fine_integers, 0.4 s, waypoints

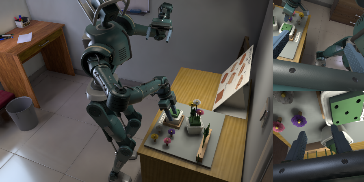R 429 -252 127, 33 -9 -94, 27 96 0, 49. L 306 66 408, -16 -83 -54, -98 18 2, 110. Base. Camera 481 -1176 1026, -20 76 -62, 98 20 -6
42855,-25219,12736,3864,27703,-675,4872,30579,6581,40831,14465,-17173,7770,11000,0,0,0

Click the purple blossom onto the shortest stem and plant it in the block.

42828,-30324,9205,4176,27556,-806,4872,30584,6591,40821,14470,-17178,7770,11000,-3,0,1
